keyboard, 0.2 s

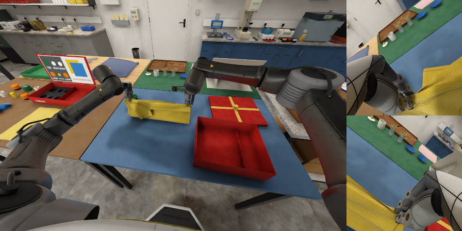R 88 457 547, 0 100 -1, 14 1 99, 0, tips 17 40 135, 26 52 135, 8 55 136, -11 51 132. L -278 459 599, 0 100 0, -14 0 -99, 0, tips 16 -38 135, 26 -54 136, 5 -54 136, -11 -52 132. Base. Head 9 46. Camera 627, 0 72 69, 100 0 0

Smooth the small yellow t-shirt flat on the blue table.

-
